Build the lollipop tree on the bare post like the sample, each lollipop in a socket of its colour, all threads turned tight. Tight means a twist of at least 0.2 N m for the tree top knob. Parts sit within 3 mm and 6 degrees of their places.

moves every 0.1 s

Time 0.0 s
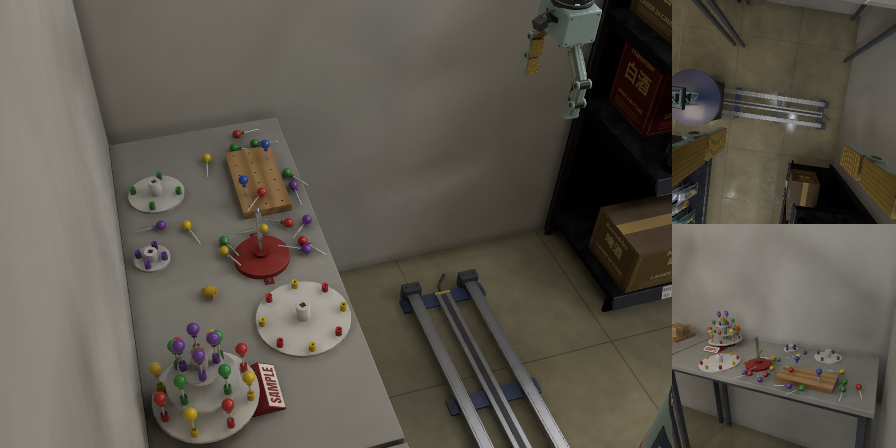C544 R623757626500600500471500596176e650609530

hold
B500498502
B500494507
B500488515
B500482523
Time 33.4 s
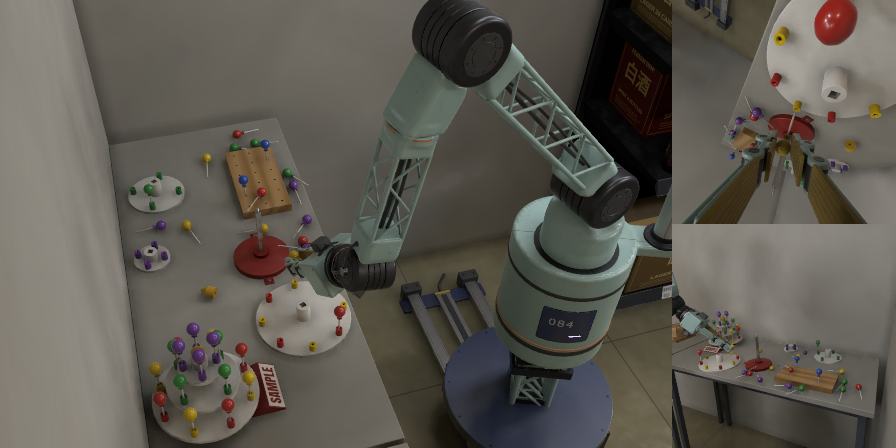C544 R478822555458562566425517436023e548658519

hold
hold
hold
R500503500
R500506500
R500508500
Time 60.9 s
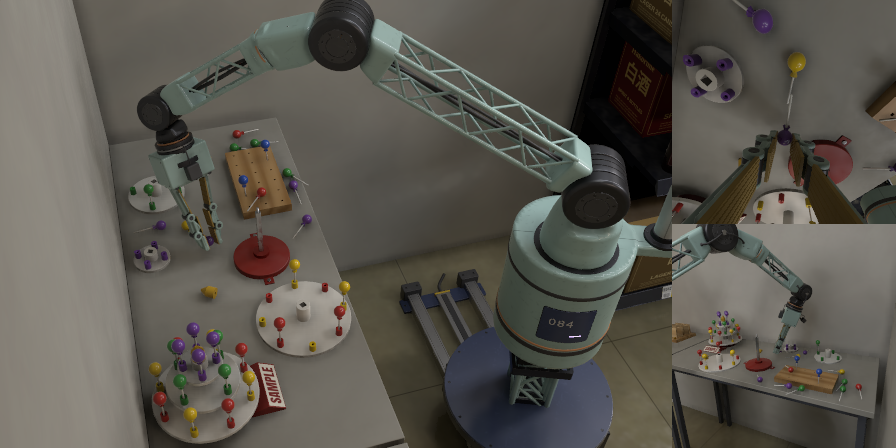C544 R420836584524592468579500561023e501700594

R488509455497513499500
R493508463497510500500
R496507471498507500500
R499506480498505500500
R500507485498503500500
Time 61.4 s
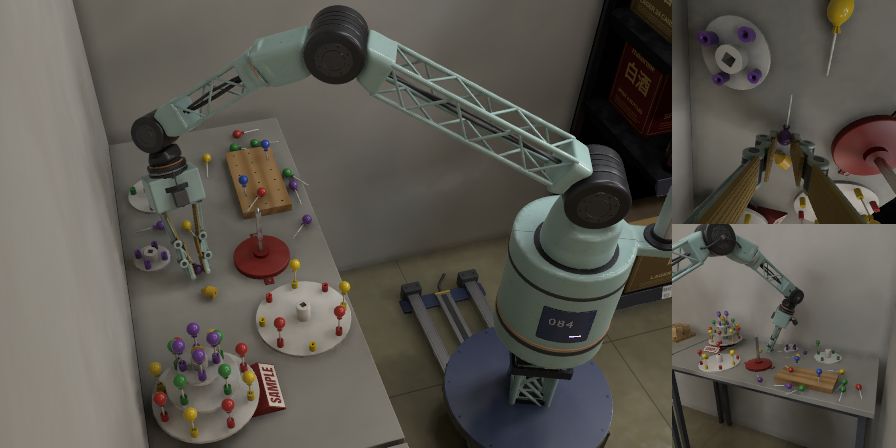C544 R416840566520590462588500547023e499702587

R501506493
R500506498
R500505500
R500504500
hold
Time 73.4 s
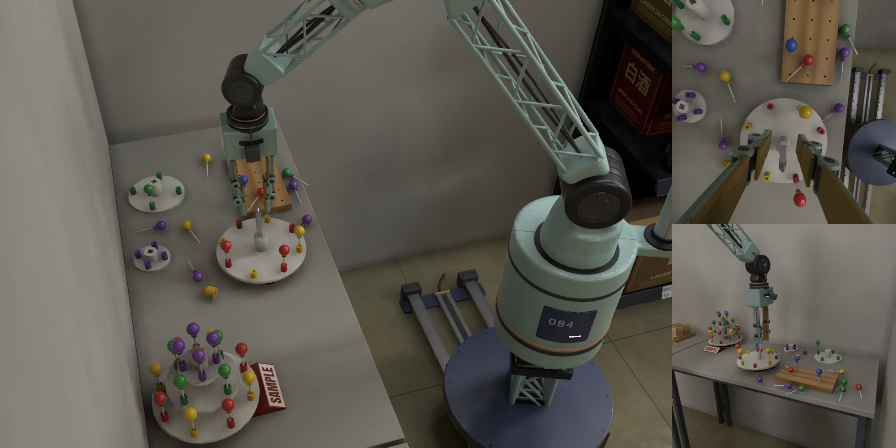C544 R450809593499600500598501521044e543651581

R475490545500499499500
R470498546500498500500
R466503543
R464508541501499500500
R462511538
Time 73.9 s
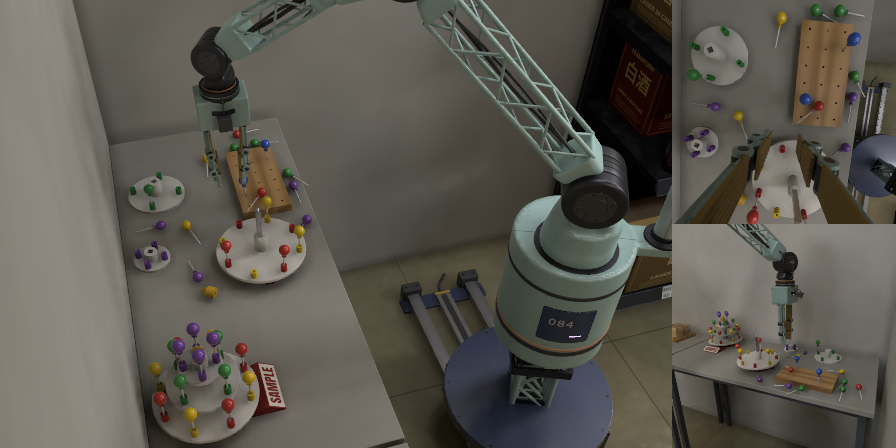C544 R433808616501600499597499523044e532661594

R460513536502498501500
R459515533
R457516531501499502500
R455518528501498502500
R453518526
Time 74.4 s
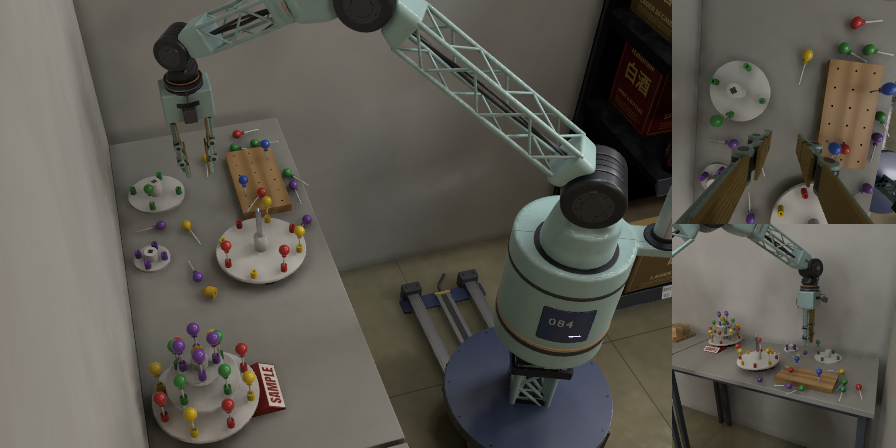C544 R409816633502600499596498527044e515683605

R453519522
R453519519501499503500
R455518514501498503500
R458518510
R464516506
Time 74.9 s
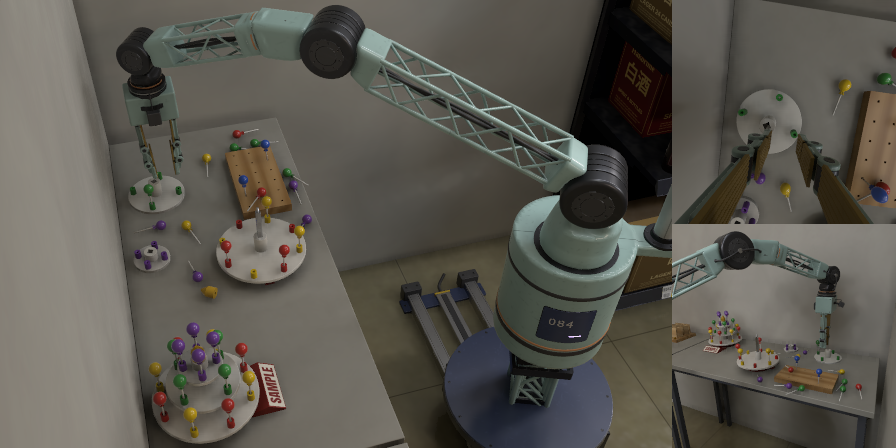C544 R386824641502600499596498528044e498714611

R472513502
R481510500
R489509499
R494506500
hold
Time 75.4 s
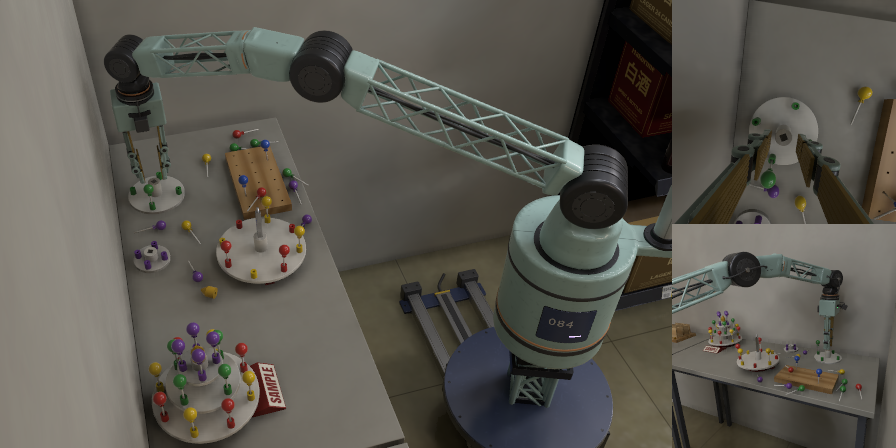C544 R379828641501600500596500528044e492729611

R499501500
hold
hold
R500508500500499500500
R500515501
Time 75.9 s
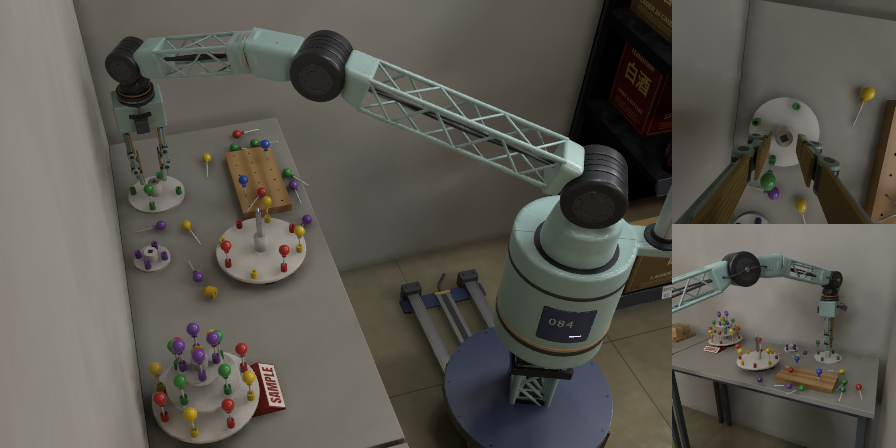C544 R379830641500600500596500529044e492729611

R500517501
R500513500
R500509500
R500508500
R500505500
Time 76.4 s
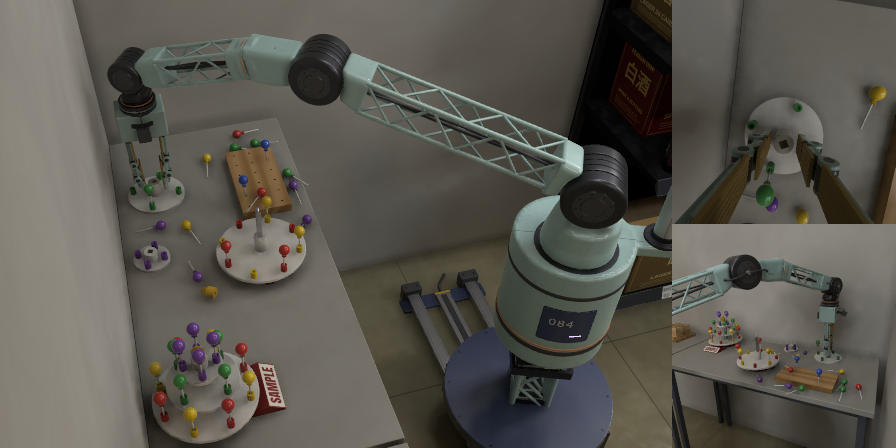C544 R379836641500600500596500529044e491731611

R500503500
R500501500
hold
R500500500500500500460
R500500500500500500460
R500500500500500500460
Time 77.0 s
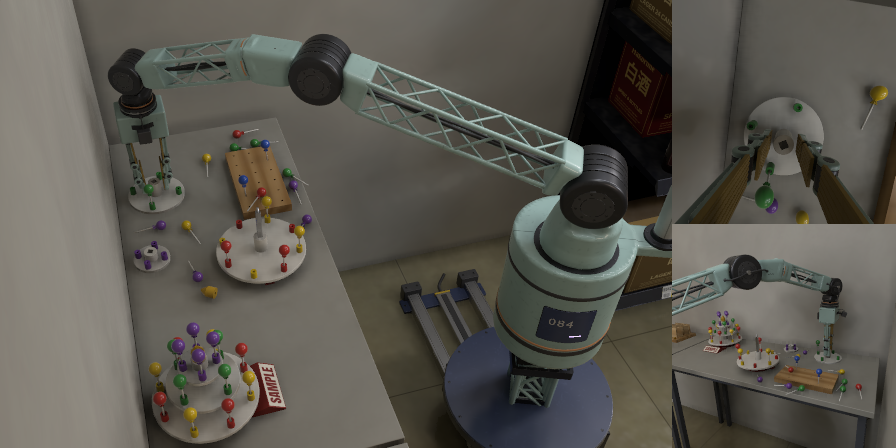C544 R379837641500600500596500529039e491731611

R500500500500500500461
hold
hold
hold
hold
R500497500
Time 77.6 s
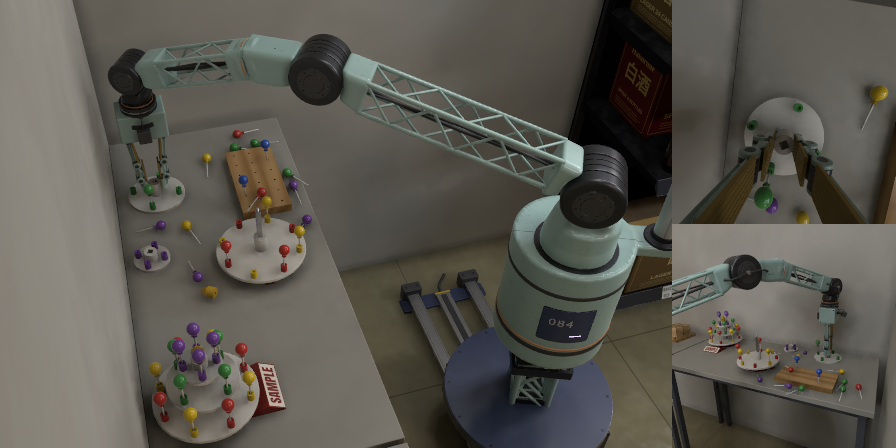C544 R379837641500600500596500529031e491731611

R500492500
R502485498
R506480495500501500500
R514478489500502500500
R521480484500503500500
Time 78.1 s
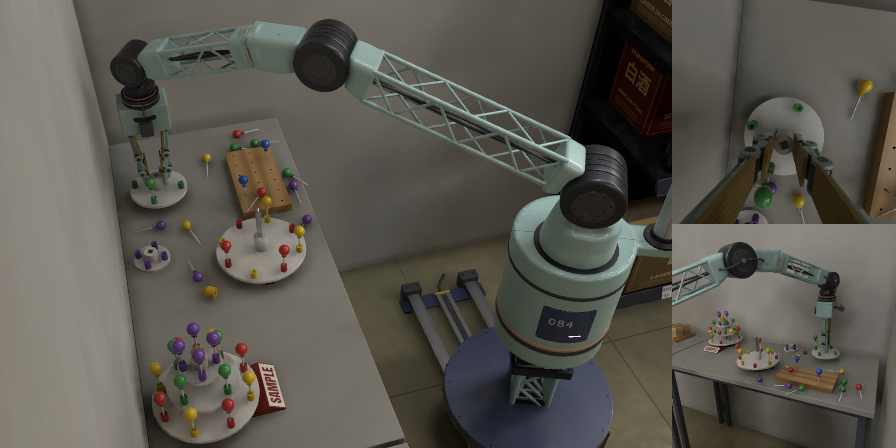C544 R383829638499600500596501527031e494722610

R526479480500504499500
R528478478500505499500
R528477477500505499500
R529477477499506498500
R529477477499506498500
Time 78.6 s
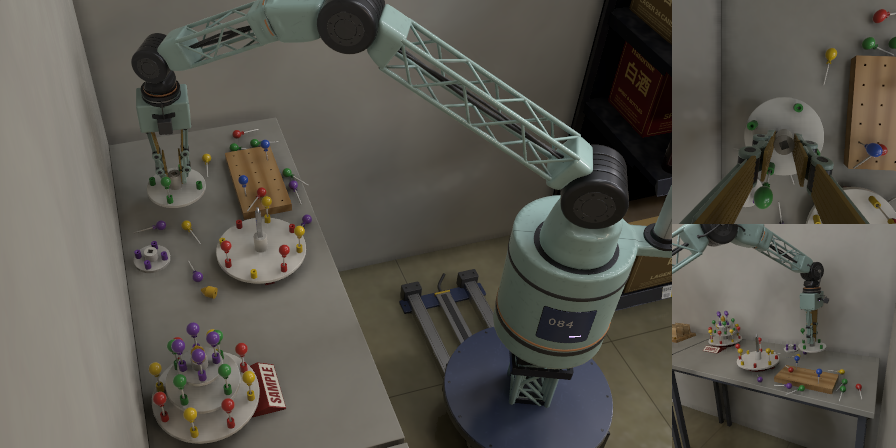C544 R398817626498600501599502517031e507693602

R528478478499506498500
R528477478499506498500
R528478477499506498500
R529477476499507498500
R529478477499507498500
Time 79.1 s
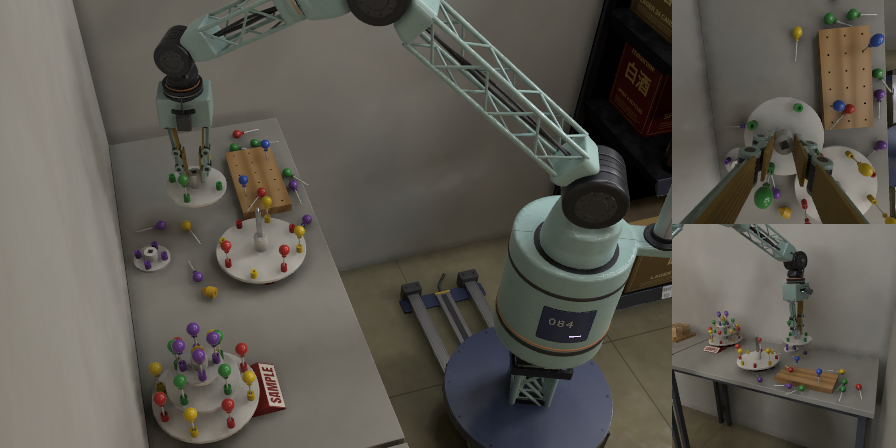C544 R414805613498600500600502505031e520673594

R529479478499507498500
R529479477499507498500
R528479476499506498500
R529480476499506498500
R529482476499506498500
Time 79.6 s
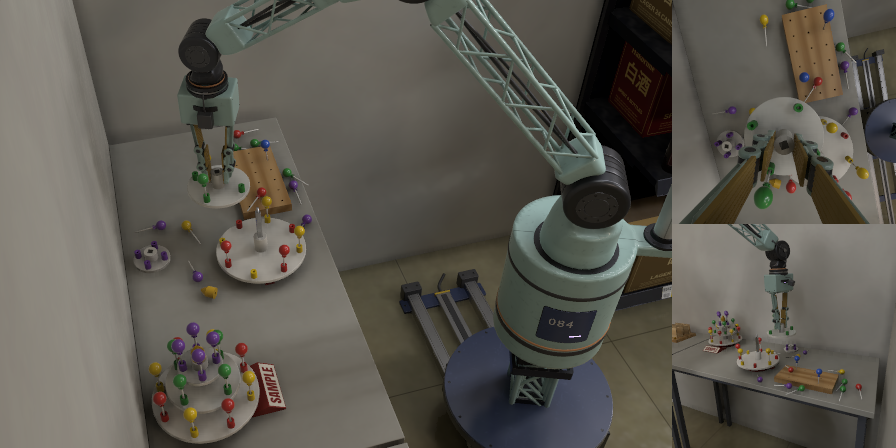C544 R431794601498600500600502492031e535658587

R530482476499506498500
R530484476500506498500
R530486476500505498500
R529491476499505498500
R527496478499504498500
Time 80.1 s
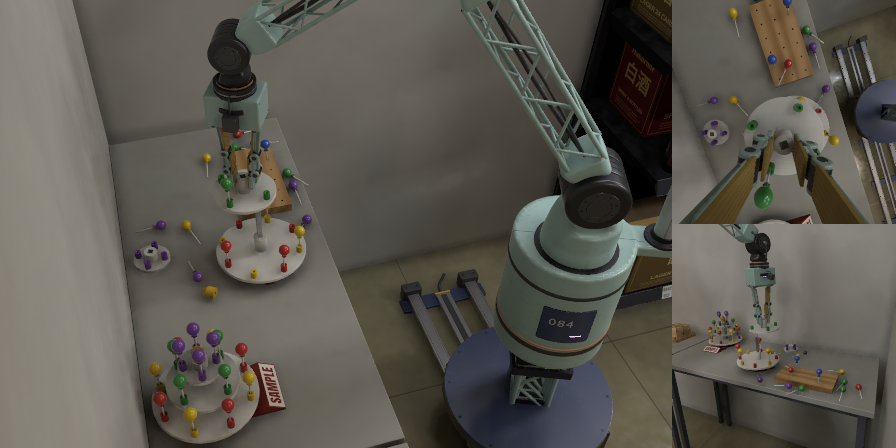C544 R448788587499600501598501481031e550646579

R521502483499503498500
R515506487499502498500
R508508493499501499500
R504508497
R501506499
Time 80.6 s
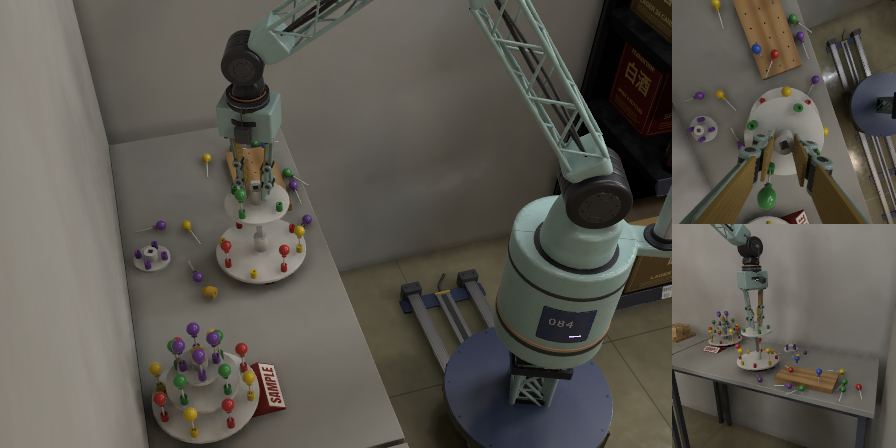C544 R454791583500600500598500479031e553643577

R500504499500501500500
hold
R500500500500500500500
hold
hold
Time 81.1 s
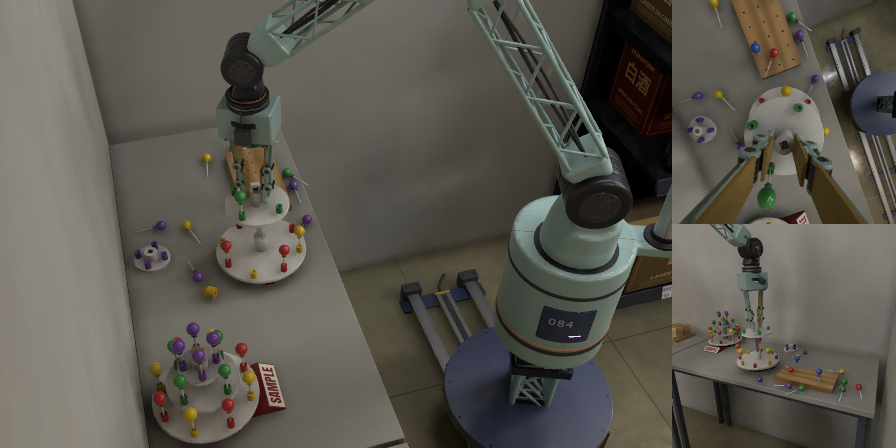C544 R454792582500600500598500478031e553644577

R501502500
R501506500
R500509500
R499509500
R500509500
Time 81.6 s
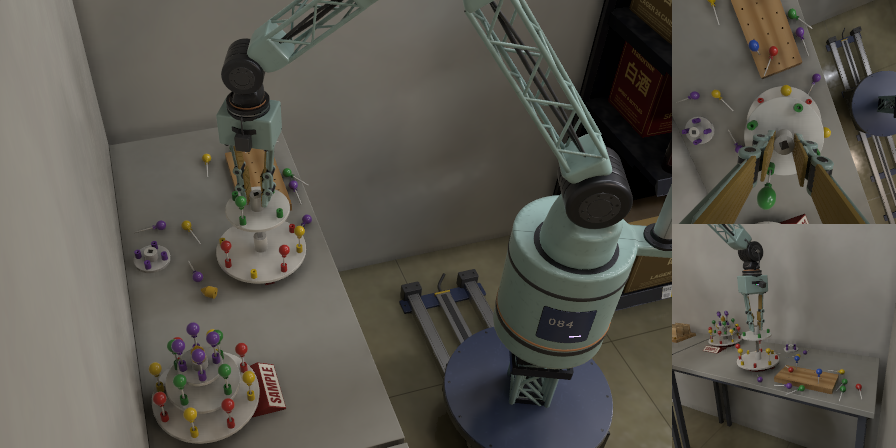C544 R454796582500600500598500478031e551645577

R500509500
R500509500
R500510500
R500516500
R500522500
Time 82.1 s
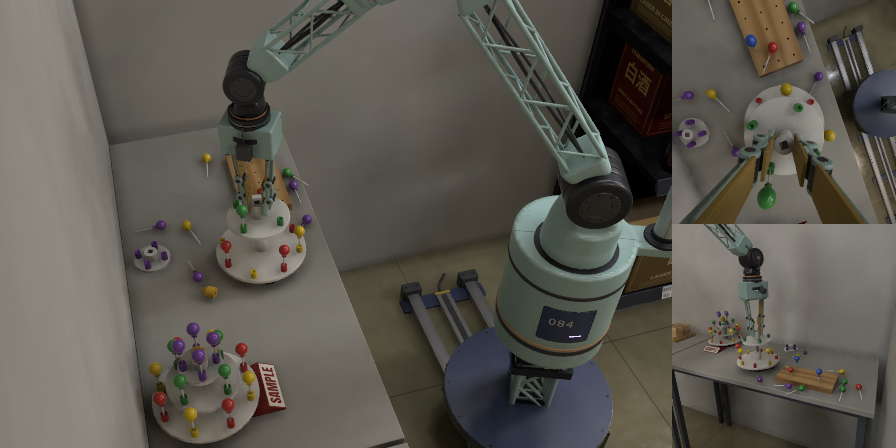C544 R454804582500600500598500478031e548647577

R500524500499500500500
R500523500
R500519499
R500515499
R500512499
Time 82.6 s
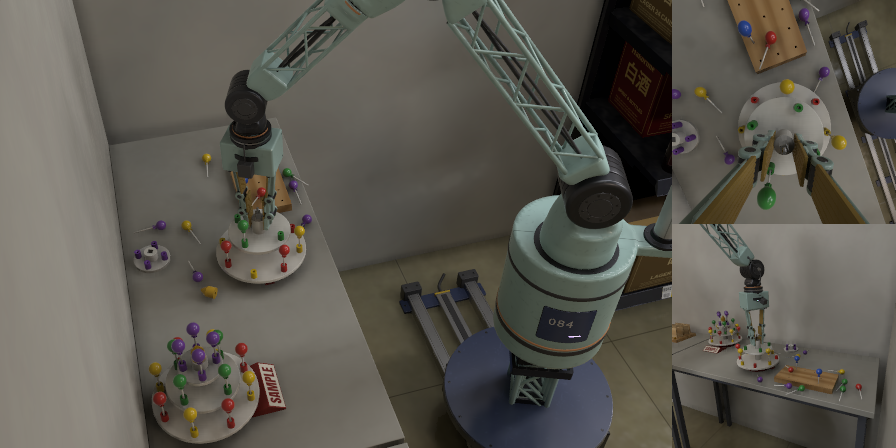C544 R454815582500600499598500478031e542651577

R500509499
R500506499
R500503499
hold
hold
R500501499500500500513
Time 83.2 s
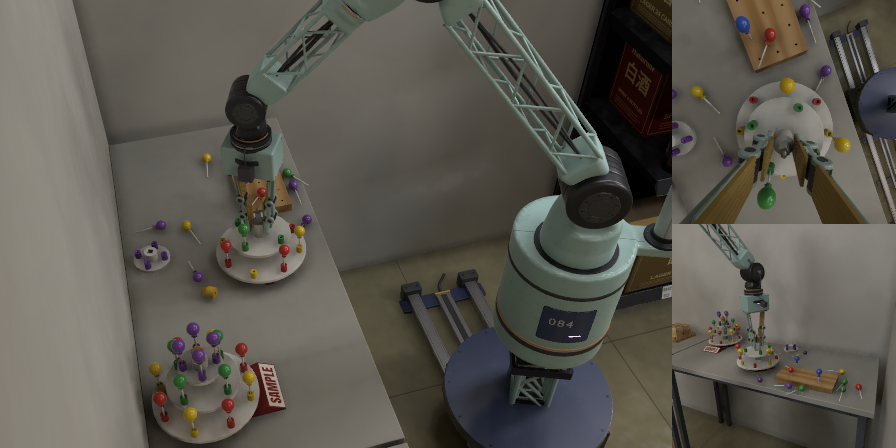C544 R454817582500600500598500478031e540653577

hold
hold
hold
hold
hold
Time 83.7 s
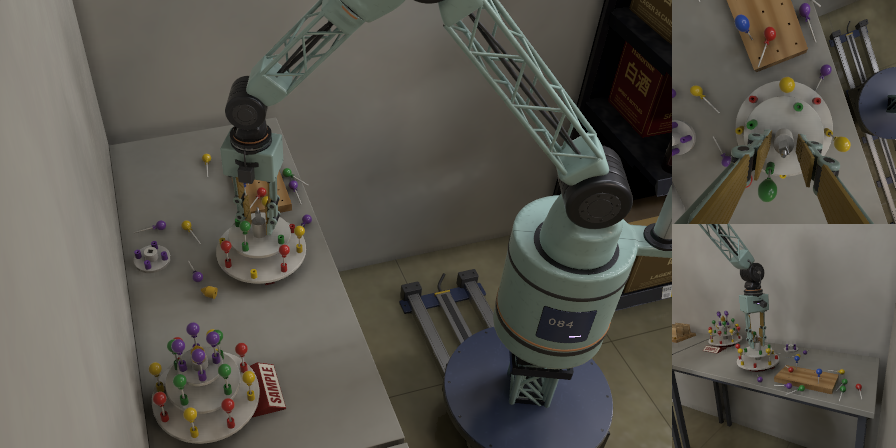C544 R454817582500600500598500478044e540653577

R500497500
R500492500
R500481500500499500500
R499467500500496500500
R496459500501492500540
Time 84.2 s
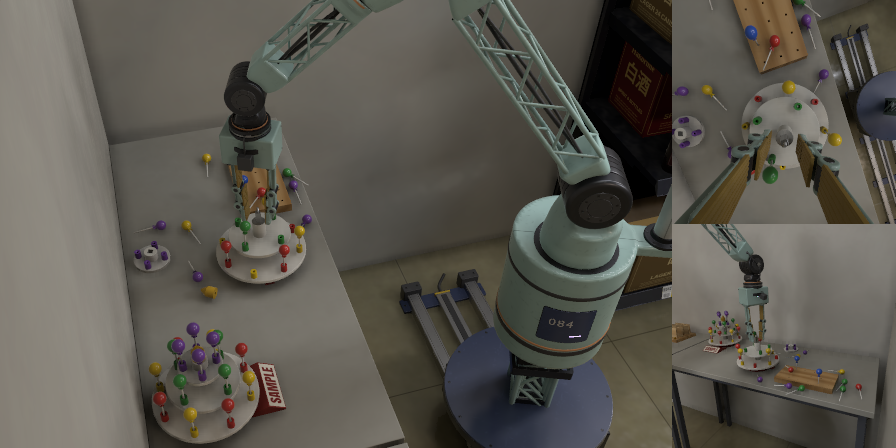C544 R453806582499600500598501483044e545649577

R490459500502486501540
R481466499502482501540
R474476499502481501540
R469488499502481501538
R468498500502482501500
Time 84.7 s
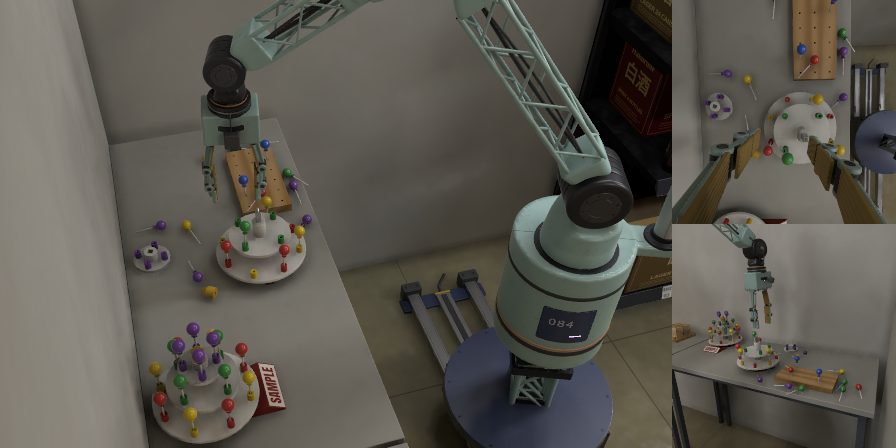C544 R441792582497600503599503516090e546648575

R469506500502482502500
R470511499502481503500
R472513499502481503500
R473515500503481503500
R474516500503482503500
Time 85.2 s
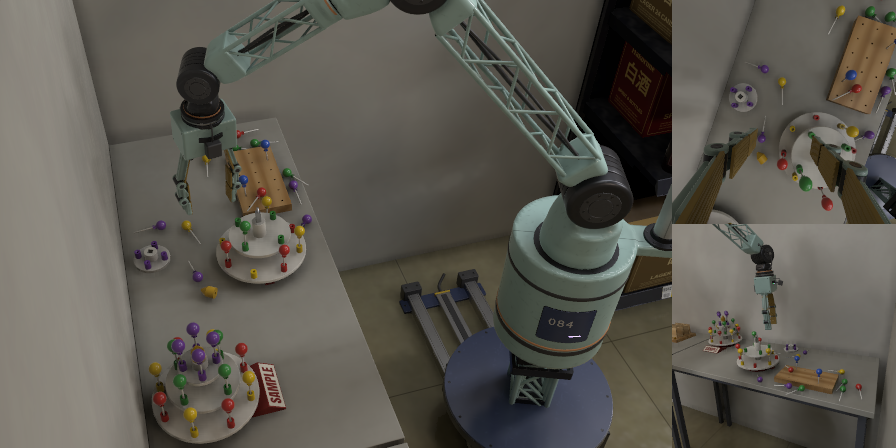C544 R425798582493600505587503550092e535656574

R476516500502482503500
R476518500502481503500
R476519500502481503500
R477519499502482503500
R477520500502482503500
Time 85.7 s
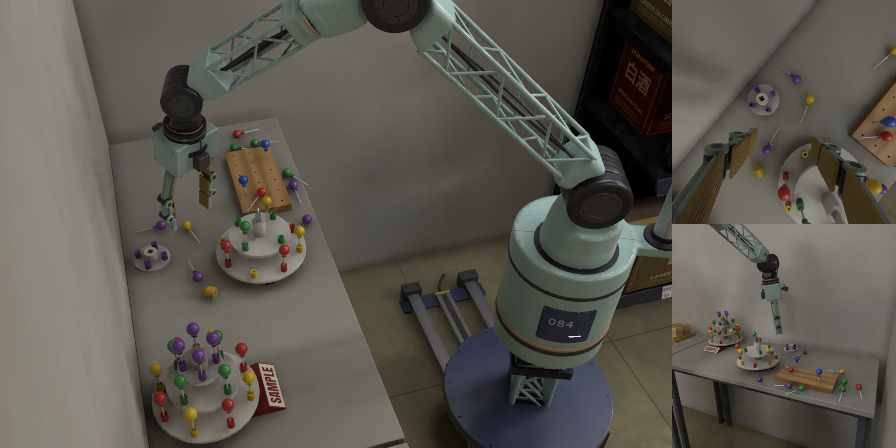C544 R412808581489599505564503577092e525666574

R477520500502482503500
R476521500502481503500
R476522499501481503500
R475523500501482503500
R473525500502482504500
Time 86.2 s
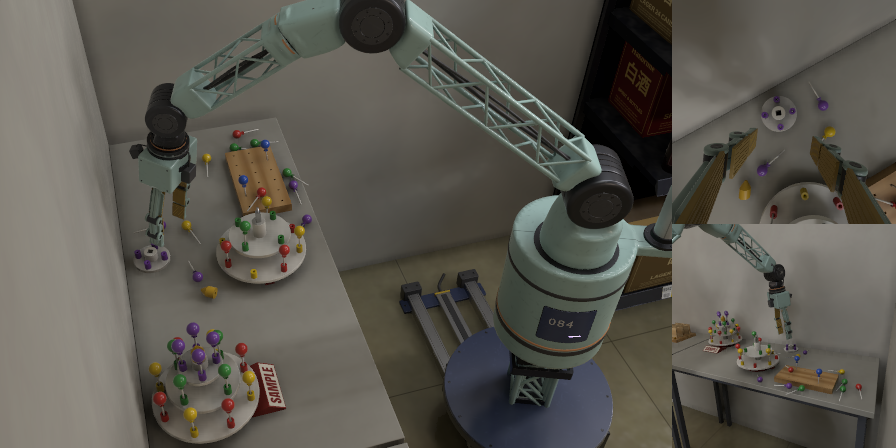C544 R399820581485599503532502595092e515677575

R472527500502482504500
R474525500502484503500
R478521501501488503500
R486515500500492503500
R493509500500496502500
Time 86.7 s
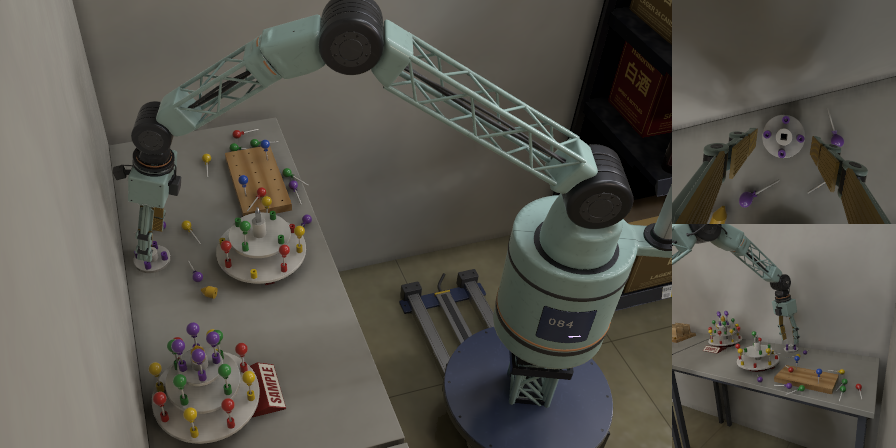C544 R388831581481598501509500600092e506689576

R497505500
R499502500
R500500500500500501500
R500500500
hold
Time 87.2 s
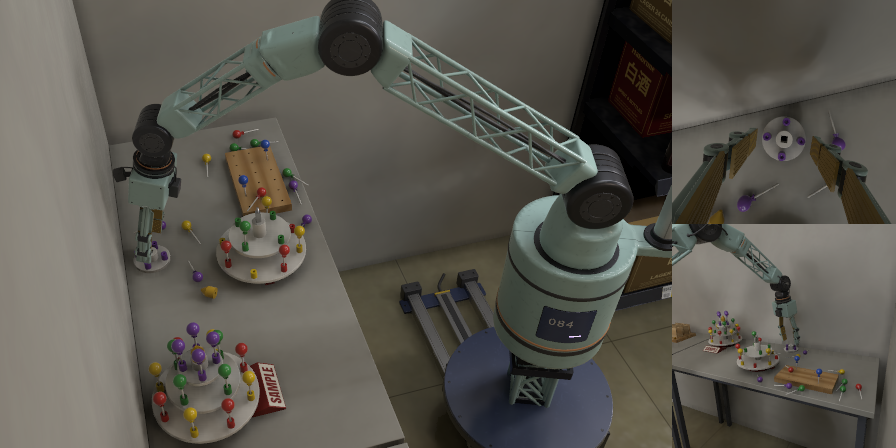C544 R387832581480598502509500600092e506690576

R500504500
R500511500
R500516501
R500515501
R500511500
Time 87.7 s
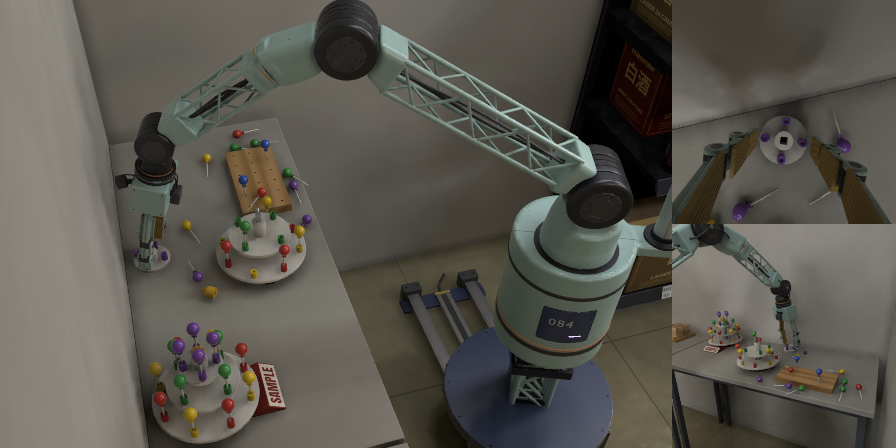C544 R387838581480598501509500600092e504692576

R500509500
R500507500
R500504500
R500502500
hold
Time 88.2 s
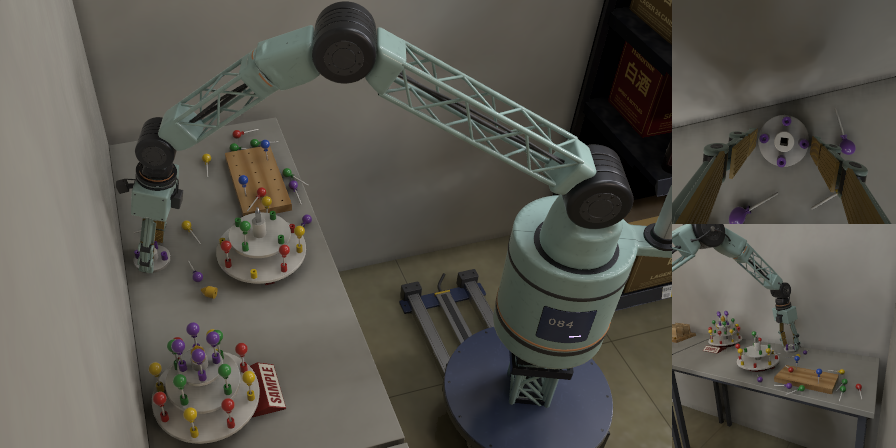C544 R387841581480598501509500600092e503694576

R500500500500500500460
R500500500500500500460
R500500500500500500460
R500500500500500500460
R500500500500500500490
R500500500500500500490
R500500500500500500490
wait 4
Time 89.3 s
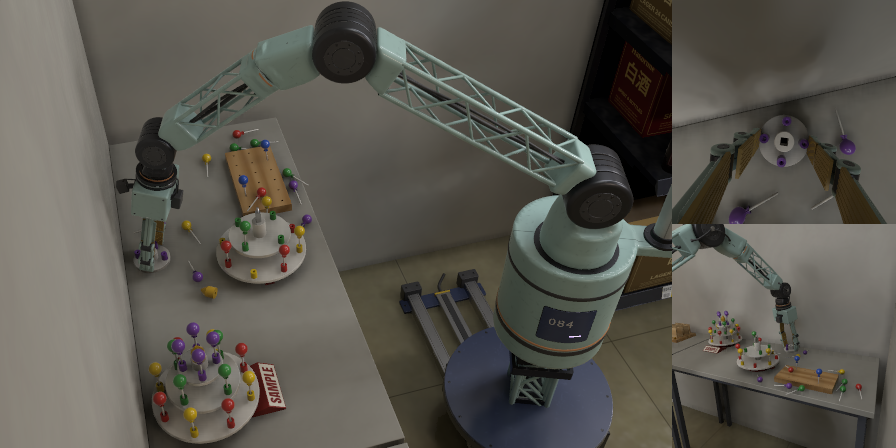C544 R387841581480598501509500600081e503694576

R500496500
R502489500
R509479500500499500500
R518472500500498500500
R529467501500496500500
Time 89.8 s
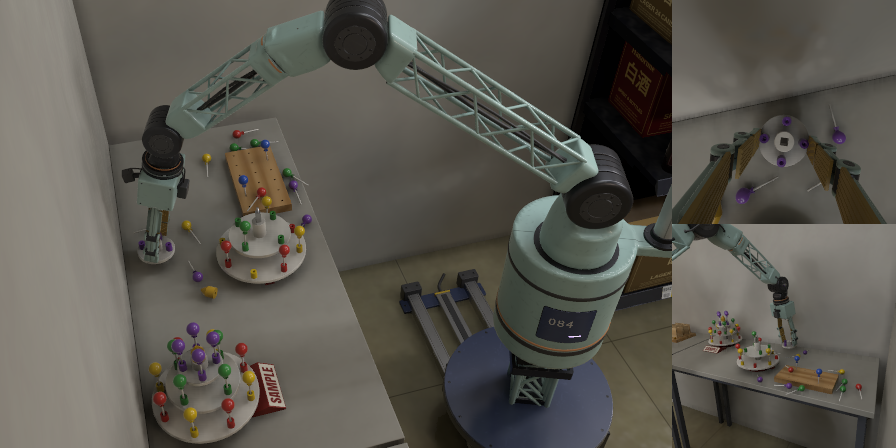C544 R393831581479598501506500600081e508686576

R537467501500495499500
R540467501500494498500
R540467500500493497500
R540467501500493497500
R539467501500493497500
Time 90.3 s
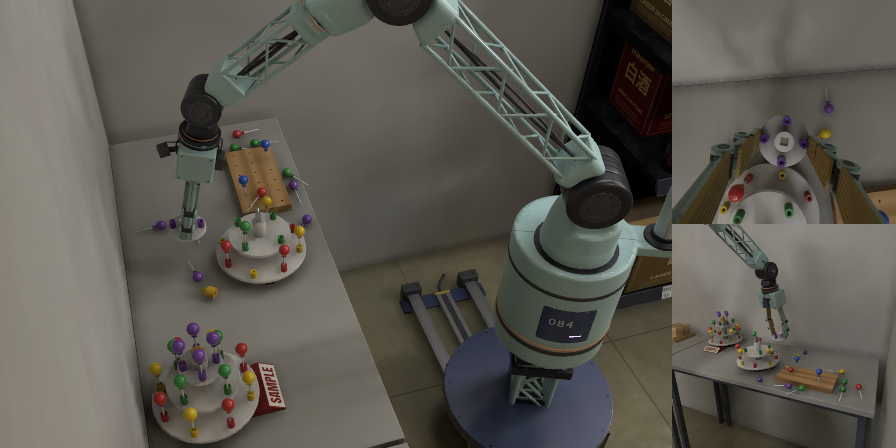C544 R414813582478597499494500600081e527664577

R539468500499492497500
R541469500499492497500
R542470501500493498500
R542471501500493498500
R543474501500493497500
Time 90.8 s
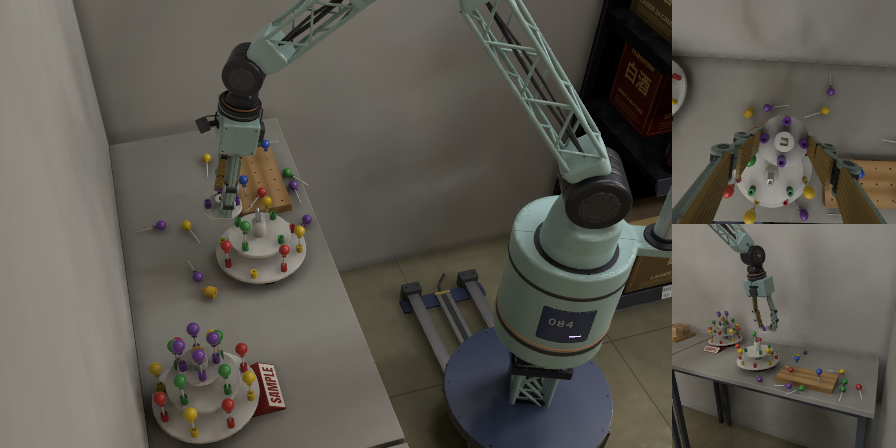C544 R437796583478597496480500598081e549646578

R543478501500493497500
R539488500500495497500
R533497501500496497500
R521507500
R511510500499498498500
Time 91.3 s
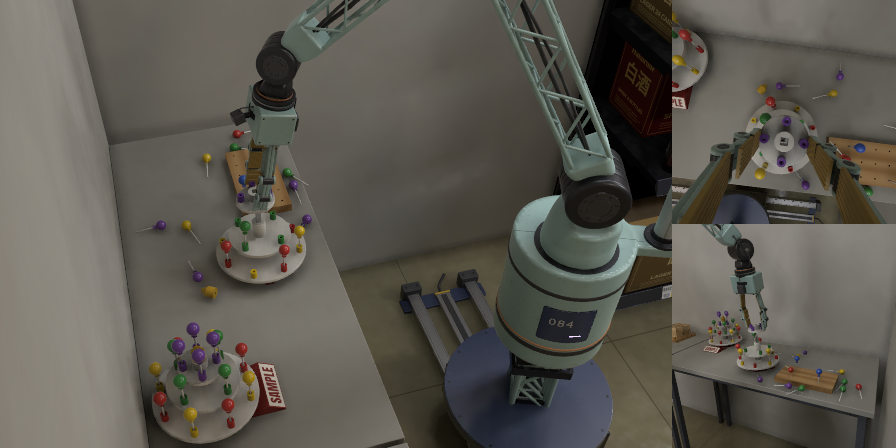C544 R455793583480598494472500596081e564637579

R504511500
R501507501
hold
hold
hold
R500503499
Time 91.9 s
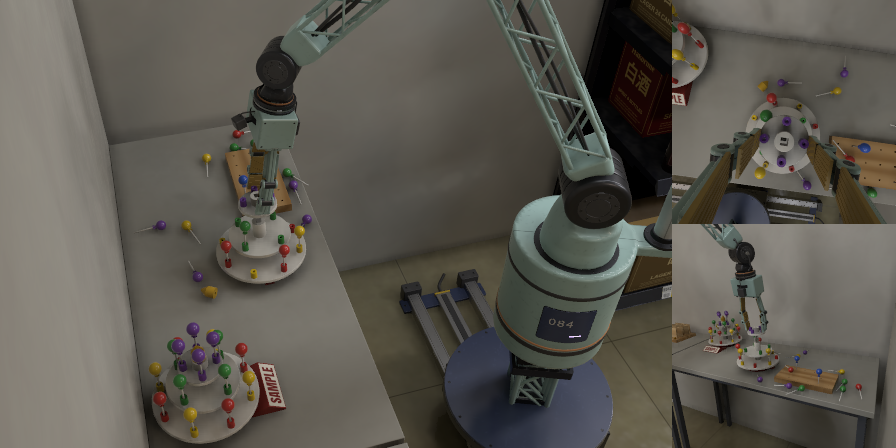C544 R455796583481598494472501596081e562638579

R500506499
R499509499
R500510500
R500511500
R501510500
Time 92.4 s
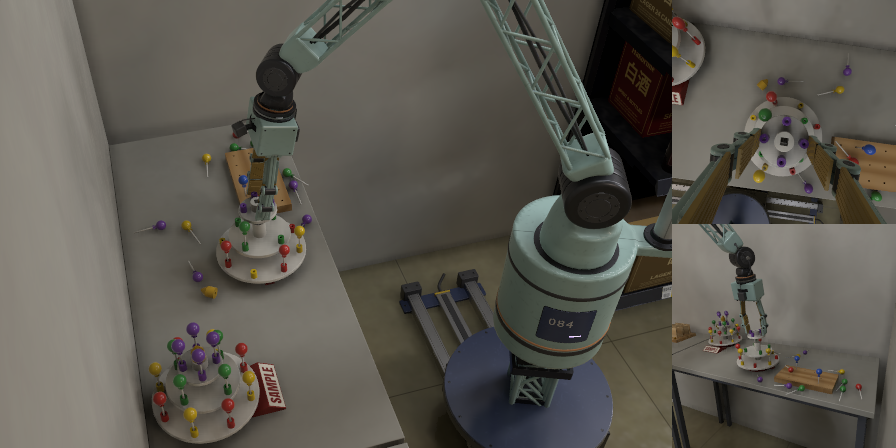C544 R455800583481598494471501596081e559640579

R500509500
R500509500
R500510500500501500500
R500510500
R500508500
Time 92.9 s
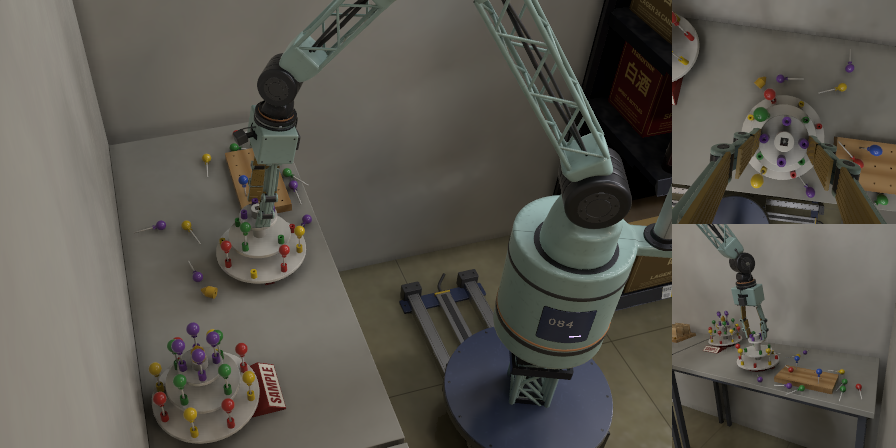C544 R455806583481598494472500596081e556641580

R500507500
R500504500
R499503500
hold
hold
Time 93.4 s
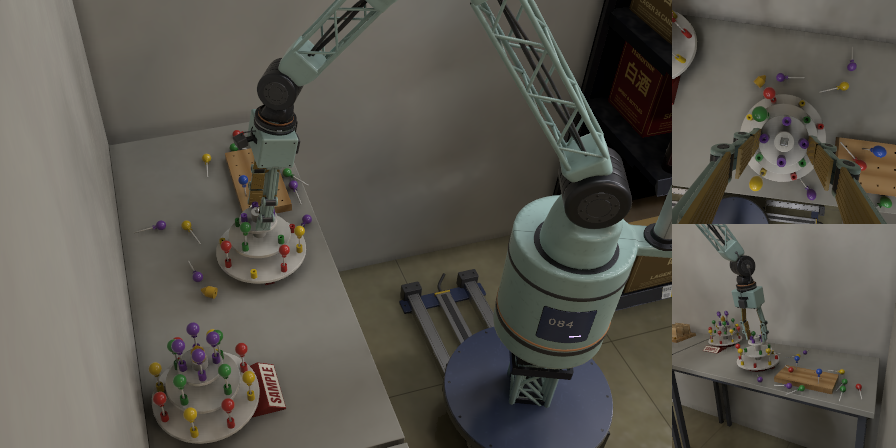C544 R455808583481598494472501596081e555642580

R500500500500500500511
hold
hold
hold
R500498500
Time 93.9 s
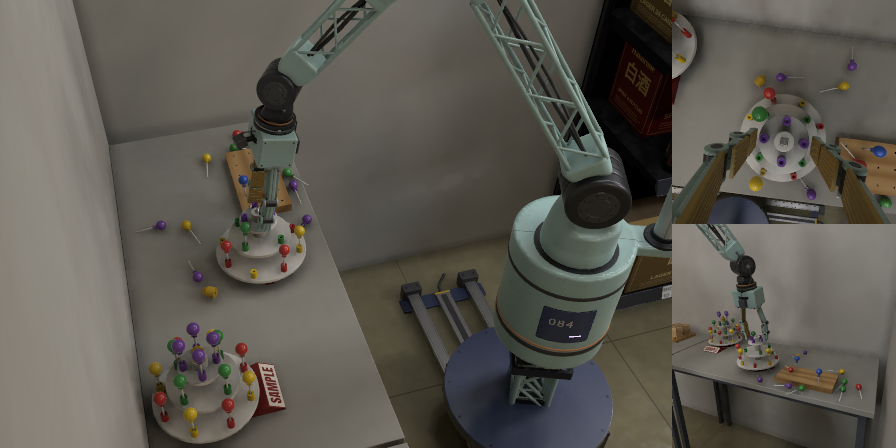C544 R455808583481598494472501596092e555642580

R500493500
R496483501
R489473503
R476474503
R461485500
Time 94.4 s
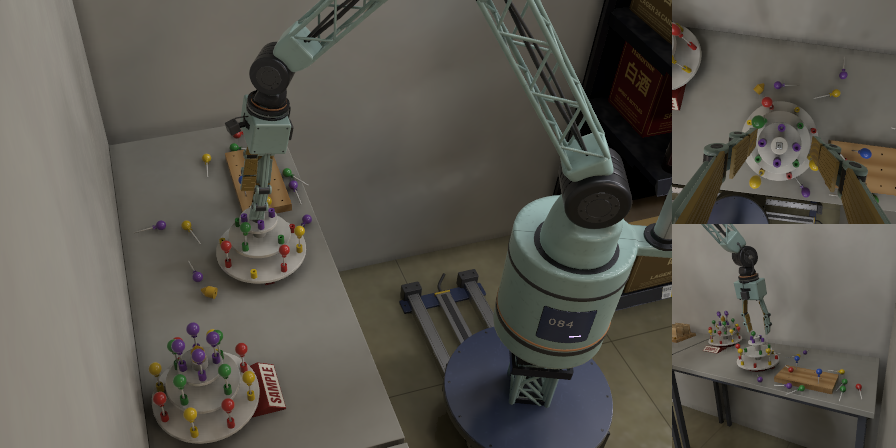C544 R450798584481598494473501596092e557641580

R452500493500502498460
R453513484500507495460
R461521476500512493460
R469527471501514492460
R477529470501514491473
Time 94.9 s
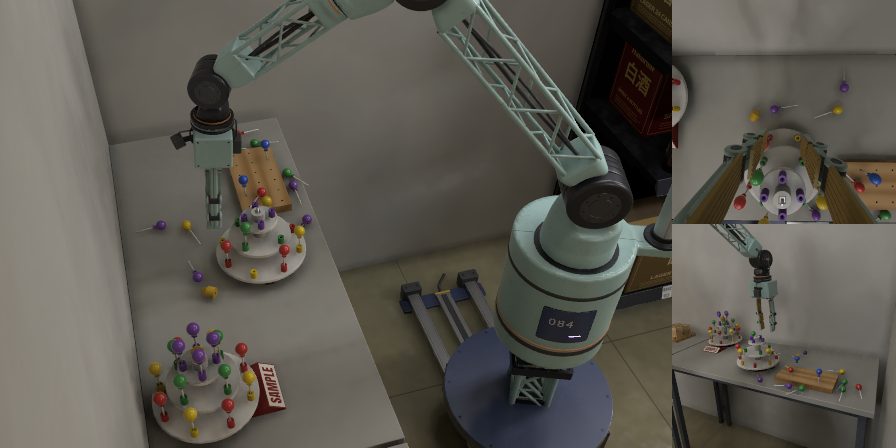C544 R428804575493600496488503599051e534658575

R484531469500515491500
R490531469499515491500
R495532469499515491500
R499535472499514491500
R502536476499512491500
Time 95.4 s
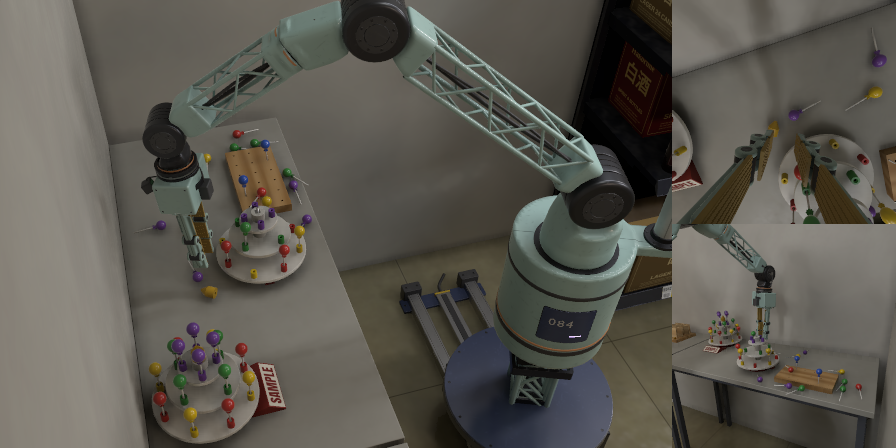C544 R423821558512599497517501599038e515678566

R503532482499510493500
R502527489499507496500
R502518496499505498500
R500512499
R500506500499501499500
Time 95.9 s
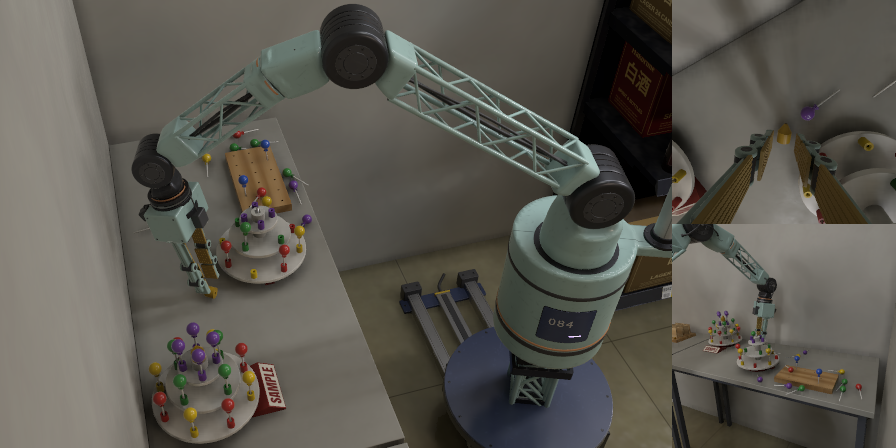C544 R424834553520598494529500596038e507688563

hold
hold
R500500500
hold
hold
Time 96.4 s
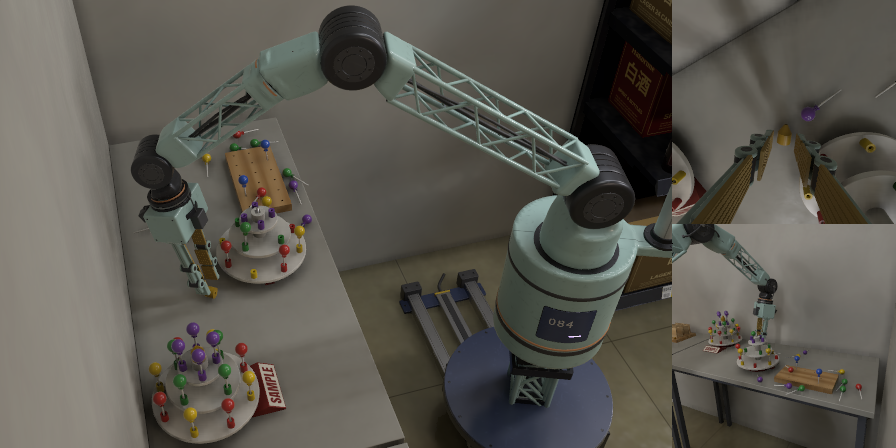C544 R424835553520598494529500596038e506689564

R500508500
R500516500
R500517500
R501512500
R500508501
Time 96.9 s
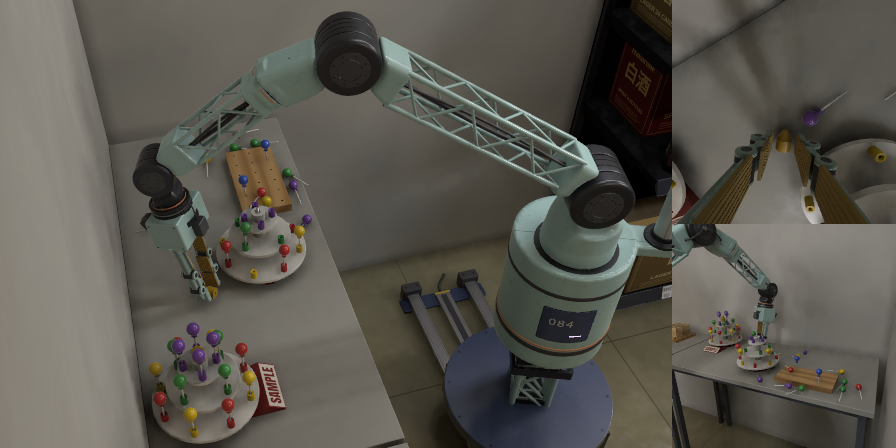C544 R424841553520598494529500596038e504692564

R500505500
R500501500
R500500500500500501462
hold
hold
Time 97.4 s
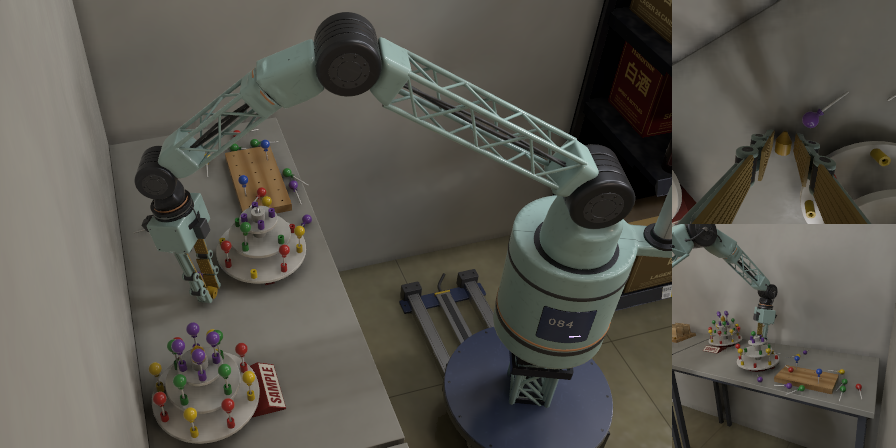C544 R424842553520598494529500596031e504693564

hold
hold
hold
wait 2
R500495500
R500488501500499501500
